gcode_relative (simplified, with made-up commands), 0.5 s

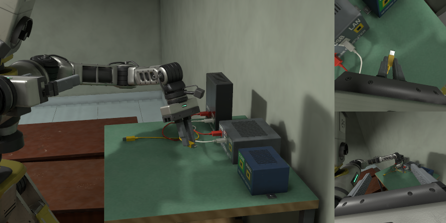R 301 -209 1230, 23 97 -7, 97 -23 8, 110. L 519 184 935, 29 -23 -93, -62 -79 0, 14. Base. Camera 700 -957 1462, -20 92 -35, 98 20 -2

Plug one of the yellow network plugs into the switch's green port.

T2 G91 G1 X53.6 Y-50.9 Z-4.4 A0.2 B0.4 C33.0 S0.0
